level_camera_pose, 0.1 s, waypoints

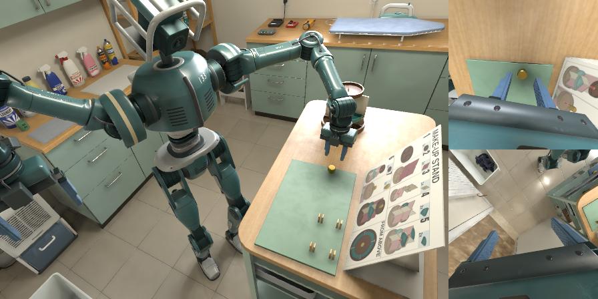R -420 394 308, 0 100 0, 79 0 61, 110. L 314 715 722, 0 100 0, 80 0 -60, 46. Base. Camera 1667, -10 65 75, 99 14 0
R395599327500600500579500561110 L579679430500600500580500440046 B500500500

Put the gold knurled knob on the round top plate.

L577684428500600499582500442046
